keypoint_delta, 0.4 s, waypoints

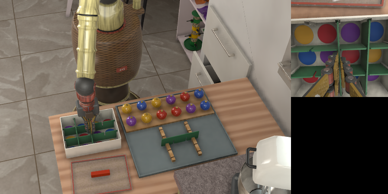R -206 1499 1202, 0 100 0, -97 0 -25, 2. Base. Camera 1557, 2 73 68, 100 -3 0

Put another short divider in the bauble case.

R500500501516499502481499493 B500500500
